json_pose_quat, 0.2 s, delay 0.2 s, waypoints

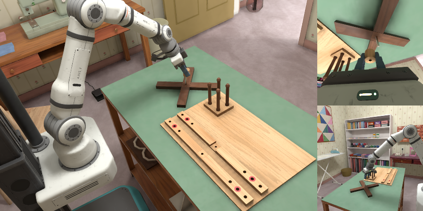R 633 128 114, 37 -14 -92, 35 94 0, 29. Base. Camera 115 -828 873, 26 71 -65, 88 -45 -14
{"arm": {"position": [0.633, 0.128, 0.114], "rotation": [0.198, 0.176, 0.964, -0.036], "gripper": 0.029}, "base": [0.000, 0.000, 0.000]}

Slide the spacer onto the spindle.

{"arm": {"position": [0.641, 0.157, 0.102], "rotation": [0.198, 0.214, 0.956, -0.041], "gripper": 0.017}}
